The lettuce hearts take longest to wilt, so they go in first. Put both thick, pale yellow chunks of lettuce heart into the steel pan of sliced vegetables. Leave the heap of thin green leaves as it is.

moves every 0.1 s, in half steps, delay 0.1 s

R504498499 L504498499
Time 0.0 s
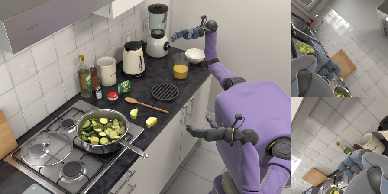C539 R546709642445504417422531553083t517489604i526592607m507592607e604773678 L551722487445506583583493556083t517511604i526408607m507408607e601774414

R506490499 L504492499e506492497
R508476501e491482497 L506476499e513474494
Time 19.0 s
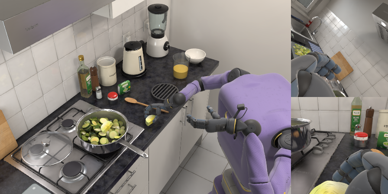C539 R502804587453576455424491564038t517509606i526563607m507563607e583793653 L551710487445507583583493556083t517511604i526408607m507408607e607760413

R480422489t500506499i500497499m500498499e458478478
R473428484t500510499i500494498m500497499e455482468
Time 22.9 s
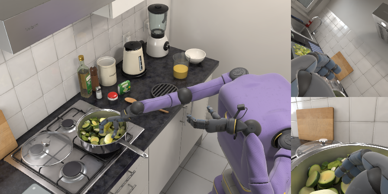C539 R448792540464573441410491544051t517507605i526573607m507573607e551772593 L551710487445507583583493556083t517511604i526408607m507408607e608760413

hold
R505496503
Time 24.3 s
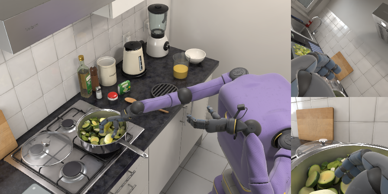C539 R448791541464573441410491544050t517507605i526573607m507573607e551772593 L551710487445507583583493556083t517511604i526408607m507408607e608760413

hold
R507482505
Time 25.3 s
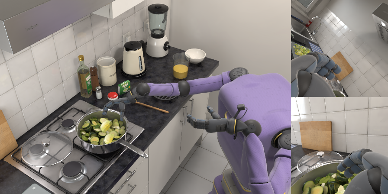C539 R458769556467569436408491537083t517490604i526591607m507591607e552773616 L551710487445507583583493556083t517511604i526408607m507408607e608760413

R545468558494490503500
R540472552494490501500
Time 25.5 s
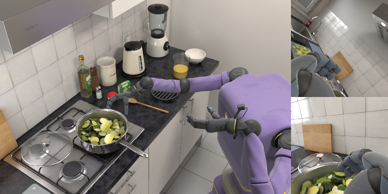C539 R463766562469567433406491534083t517489604i526591607m507591607e554775623 L551710487445507583583493556083t517511604i526408607m507408607e608760413

R535474545496492501500
R530478538496494501500e514496540
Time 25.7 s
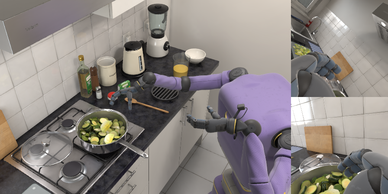C539 R467763567471566431405491531083t517489604i526591607m507591607e556776629 L551710487445507583583493556083t517511604i526408607m507408607e608760413

R525482529
R515488518
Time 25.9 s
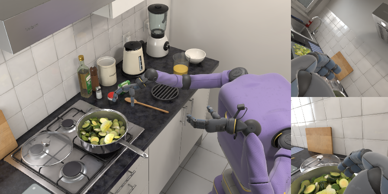C539 R469762571472565430405491530083t517489604i526591607m507591607e558775633 L551710487445507583583493556083t517511604i526408607m507408607e608759413

hold
hold
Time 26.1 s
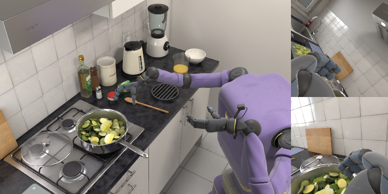C539 R470761572472565430405491530083t517489604i526591607m507591607e558775633 L551710487445507583583493556083t517511604i526408607m507408607e608760413

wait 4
R502496498
hold
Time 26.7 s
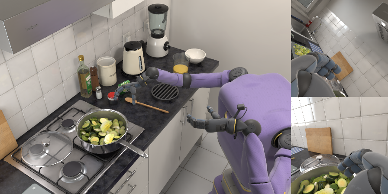C539 R470761571472565430405491530083t517489604i526591607m507591607e558775633 L551710487445507583583493556083t517511604i526408607m507408607e608759413

R502498500
hold
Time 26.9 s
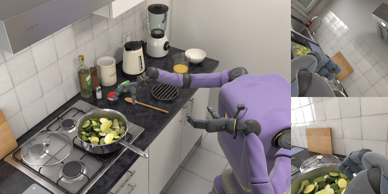C539 R470761571472565430405491530083t517489604i526591607m507591607e558775633 L551710487445507583583493556083t517511604i526408607m507408607e608759413

hold
hold
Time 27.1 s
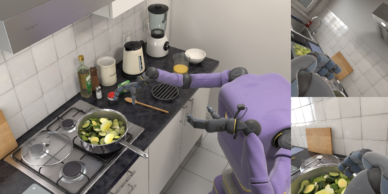C539 R470761571472565430405491530083t517489604i526591607m507591607e558775633 L551710487445507583583493556083t517511604i526408607m507408607e608759413

hold
hold
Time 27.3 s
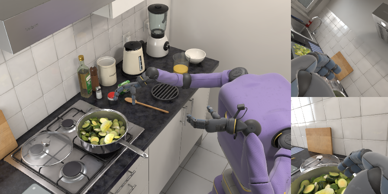C539 R470761571472565430405491530083t517489604i526591607m507591607e558775633 L551710487445507583583493556083t517511604i526408607m507408607e608759413

hold
hold
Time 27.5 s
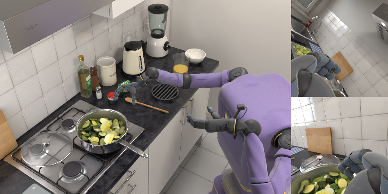C539 R470761571472565430405491530083t517489604i526591607m507591607e558775633 L551710487445507583583493556083t517511604i526408607m507408607e608759413

done
